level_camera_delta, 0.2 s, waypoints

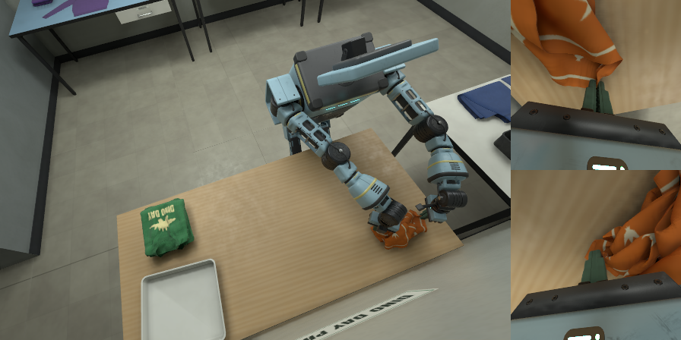R 478 1116 294, 4 100 -1, 91 -4 -41, 0. L 706 1118 346, 1 100 -2, 18 2 98, 3. Base. Camera 1131, -6 87 49, 100 7 0

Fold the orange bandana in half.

R495490505499499500500 L500490500499500500502 B500500500
